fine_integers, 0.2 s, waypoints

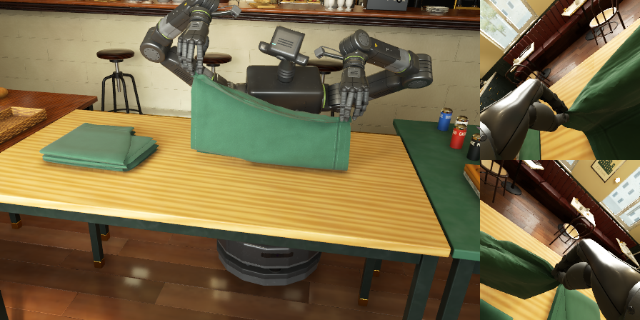R 515 -314 1064, 15 -4 -99, 96 -22 15, 0, tips 12 44 124, 21 46 124, 1 53 128, -12 47 121, -28 49 109. L 601 102 958, 15 -3 -99, -96 23 -15, 0, tips 17 -37 125, 22 -53 126, 8 -50 127, -12 -47 122, -28 -49 109. Base. Camera 1720 -263 1339, -91 6 -42, 5 100 2
51530,-31436,106441,23620,18731,1422,0,1245,4356,12376,2115,4558,12402,110,5252,12779,-1249,4698,12117,-2797,4934,10938,60089,10181,95768,-18817,23826,-1742,0,1715,-3695,12536,2186,-5269,12633,840,-4988,12681,-1236,-4673,12200,-2764,-4910,10947,0,0,0

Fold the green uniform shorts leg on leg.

51522,-31449,106458,23619,18729,1420,0,1926,7176,10902,1882,3119,11665,456,3896,12032,-1244,4730,12156,-2772,4959,10936,60087,10198,95776,-18821,23821,-1741,0,1857,-7071,10938,1906,-3234,11693,452,-3964,12111,-1237,-4680,12205,-2777,-4948,10944,-5,0,0
